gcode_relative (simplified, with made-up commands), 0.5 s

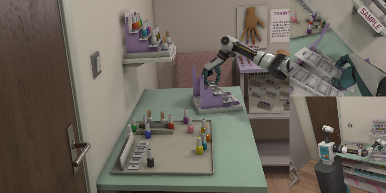R 484 -665 119, 3 0 -100, 97 23 3, 31, tips 15 23 124, 24 69 126, 7 69 125, -10 42 56, -22 42 51. Base. Camera 486 1245 691, 18 -93 -31, -98 -16 -8

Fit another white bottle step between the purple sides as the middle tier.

G91 G1 X-0.3 Y0.1 Z-5.9 A-0.6 B-0.2 C0.0 S16.3
M100 (index) 0.7 -1.1 -0.9
